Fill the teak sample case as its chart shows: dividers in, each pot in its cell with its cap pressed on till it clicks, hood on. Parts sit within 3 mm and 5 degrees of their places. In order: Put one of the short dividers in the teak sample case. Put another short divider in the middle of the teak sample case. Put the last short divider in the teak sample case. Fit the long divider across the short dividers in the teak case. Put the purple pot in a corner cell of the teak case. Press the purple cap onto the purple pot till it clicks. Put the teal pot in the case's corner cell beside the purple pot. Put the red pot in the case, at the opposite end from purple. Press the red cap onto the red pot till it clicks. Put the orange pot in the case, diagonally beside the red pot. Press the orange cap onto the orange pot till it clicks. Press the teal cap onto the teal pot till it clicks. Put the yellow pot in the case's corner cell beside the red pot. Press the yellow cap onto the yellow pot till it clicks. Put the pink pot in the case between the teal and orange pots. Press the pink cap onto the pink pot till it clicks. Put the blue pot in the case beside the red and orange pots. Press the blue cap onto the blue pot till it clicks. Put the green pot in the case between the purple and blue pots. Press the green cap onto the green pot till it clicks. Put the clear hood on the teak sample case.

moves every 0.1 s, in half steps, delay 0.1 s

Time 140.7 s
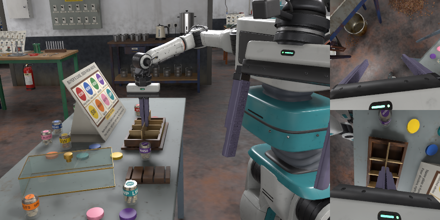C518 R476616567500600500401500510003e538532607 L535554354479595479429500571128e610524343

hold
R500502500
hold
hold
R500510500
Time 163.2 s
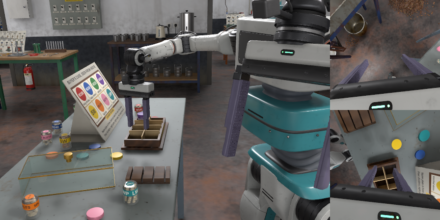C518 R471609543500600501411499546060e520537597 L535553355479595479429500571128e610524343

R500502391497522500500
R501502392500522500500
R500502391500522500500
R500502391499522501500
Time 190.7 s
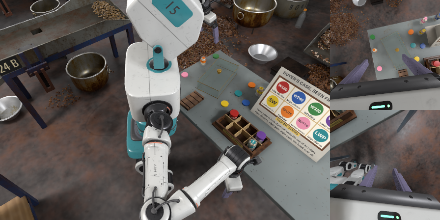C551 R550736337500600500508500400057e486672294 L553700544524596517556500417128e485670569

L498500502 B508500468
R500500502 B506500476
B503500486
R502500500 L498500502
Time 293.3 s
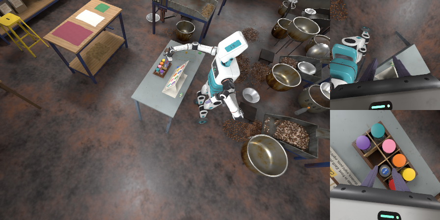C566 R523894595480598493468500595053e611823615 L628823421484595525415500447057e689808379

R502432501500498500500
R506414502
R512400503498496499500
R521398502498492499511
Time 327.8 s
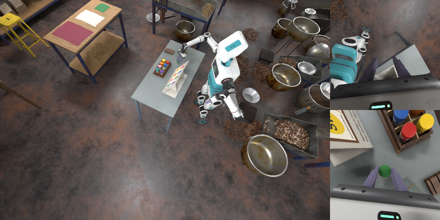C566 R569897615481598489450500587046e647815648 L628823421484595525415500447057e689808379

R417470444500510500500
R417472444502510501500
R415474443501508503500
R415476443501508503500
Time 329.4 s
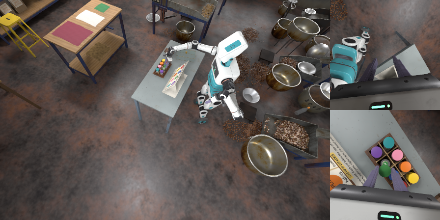C566 R521885583480598492466500594045e606816610 L628823421484595525415500447057e689808379

R479528493502502501500
R490528498
R496524498
R500522500
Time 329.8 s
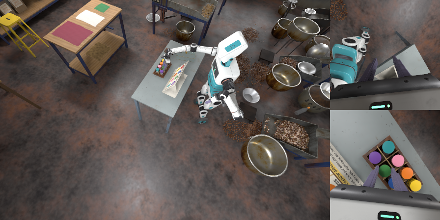C566 R516891582480598493467500594045e603819602 L628823421484595525415500447057e689808379

R500520500
hold
R502520501
hold
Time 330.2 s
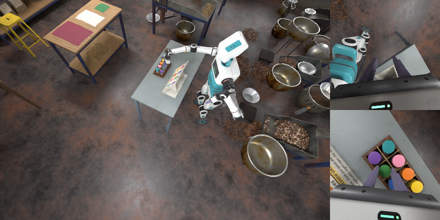C566 R516893581479598493467500594045e603820601 L629823421484595525415500447057e689808379

hold
R502510501
R502502501499500497514
R500500500499500497512
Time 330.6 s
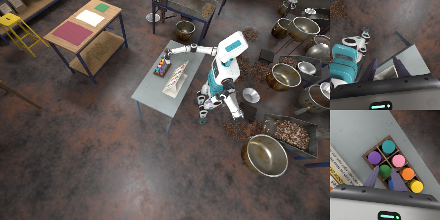C566 R516893581479598493467500594045e603820602 L629823421484595525415500447057e689808379

hold
hold
hold
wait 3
R505482504
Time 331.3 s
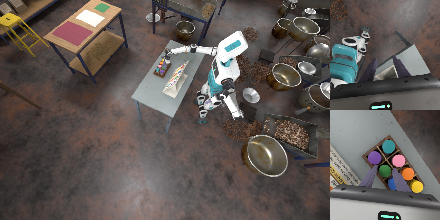C566 R516893581480598493467501594057e603819601 L628823421484595525415500447057e689808379

R513464512499504502489
R534462533498512504500
R558474554498520504500
R572482566498526504500
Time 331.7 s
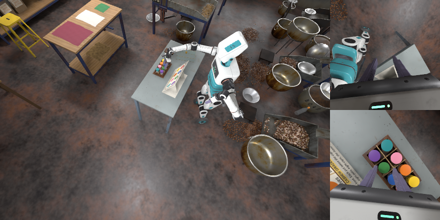C566 R520887585478597493471500596057e606817610 L628823421484595526415500447057e689808379

R581488572498530504500
R584492575498530504500
R584494575498530504500
R581494577500530504500
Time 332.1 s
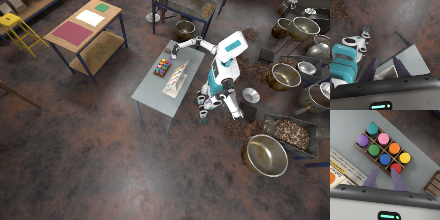C566 R536883600473596498492500600046e623816633 L628823421485595526415501447057e689808379

R583494577500530504500
R583494577500530504500
R583494577500530504500
R584494575500530504500
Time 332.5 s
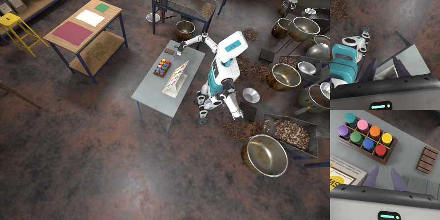C566 R552882614469595504512500599046e643813646 L628823421485595526415501447057e689808379

R583492577500530504500
R583494577503530503500
R581494577503530503500
R583494577503530503500
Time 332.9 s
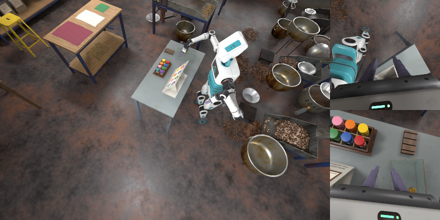C566 R570880631466593512534501594046e664809653 L628823421484595526415500447057e689808379

R584496575502530505500
R575500570503528503500e581480497
R566504562503524503500e566492492
R547510543501516503500e549492492
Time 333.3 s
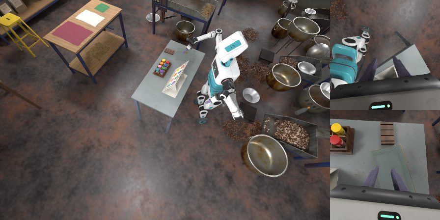C566 R590879650467592522556500583046e684804653 L628823421484595525415500447057e689808379

R529514525502510501500
R514510512
hold
hold
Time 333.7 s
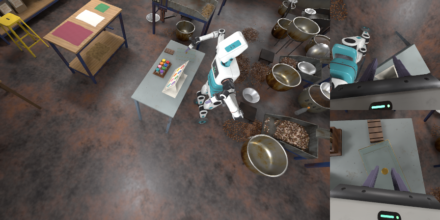C566 R597881656467591526563500577046e691802652 L628823421484595525415500447057e689808379

hold
R500516500
R500530500
R500534500
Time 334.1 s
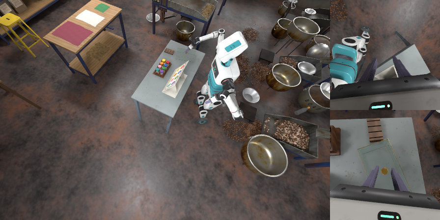C566 R597884656468591526563500577046e691802652 L628823421484595525415500447057e689808379

R500530500
R500518500
hold
R500500500
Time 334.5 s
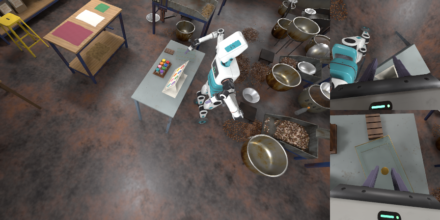C566 R597889656468591526563500577046e689802653 L628823421484595525415500447057e689808379

R500500500500500500460
R500500500500500500460
R500500500500500500460
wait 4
R500500500500500500468
hold
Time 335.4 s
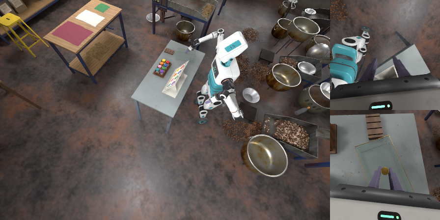C566 R597889656468591526563500577027e689802653 L628823421484595525415500447057e689808379

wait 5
R500480500
R498456499
R493426497499498502500
R489406491501494503500
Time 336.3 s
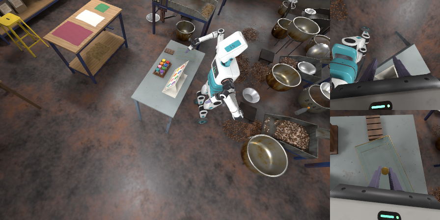C566 R597886656468591526563500577027e690802652 L628823421485595525415500447057e689808379

R473402480502488501500
R455410468502482501500
R437428454499474502500
R425446445499470502500
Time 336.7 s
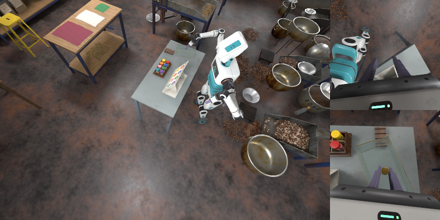C566 R592865652466591523556500583027e688802653 L628823421484595525415500447057e689808379

R419468439501466503500
R416484437501464503500
R416494437501464503500
R416496435499466502500
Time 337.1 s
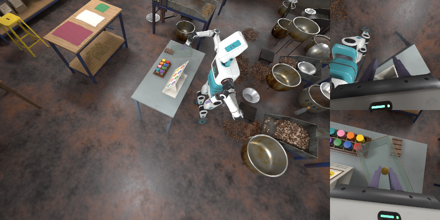C566 R575858640461591514534500594027e671806654 L628823421484595525415500447057e689808379

R416496435499466502500e419508486
R418494436501464503500e421504481
R420494437501464503500e421506476
R420498437499466502500e420510469
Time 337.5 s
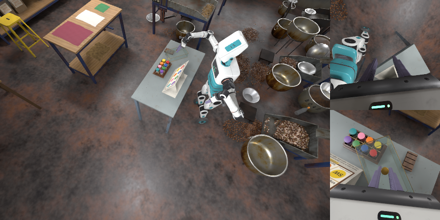C566 R556858626459591503507500600027e653809650 L628823421484595525415500447057e690807379

R417494438499466502500e419504465
R418496436501466503500
R420496437501466503500
R422498438499466502500
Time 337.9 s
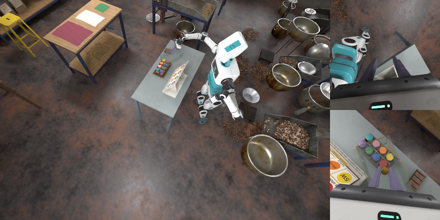C566 R538858612460591491480500598027e635810642 L628823421485595525415500447057e689809379

R425504441499468502500
R431512446501470503500
R446518458501476503500
R461522469501484503500
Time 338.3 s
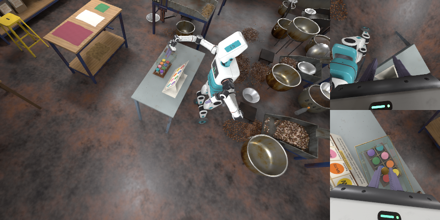C566 R522860599464591481455501589027e618811629 L628823421484595525415500447057e689809379

R472524478499488502500
R479528483499490502500
R483532489499494502500
R487536490500496500500
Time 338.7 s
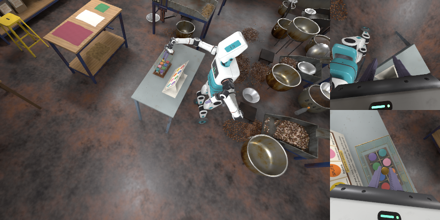C566 R515866593465591477446500584027e612813620 L628823421484595525415500447057e689809379

R493534495
R499528497
R500514500
hold
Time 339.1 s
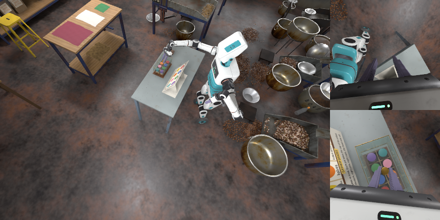C566 R513874592466591476444500583027e610816617 L628823421485595525415500447057e689809379

hold
R502496501
hold
R502504501
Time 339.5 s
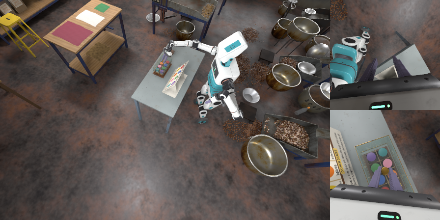C566 R513875592466591477444500583027e610817617 L628823421485595525415500447057e689809379

R500512500
R500516500
R503514499
R503512499
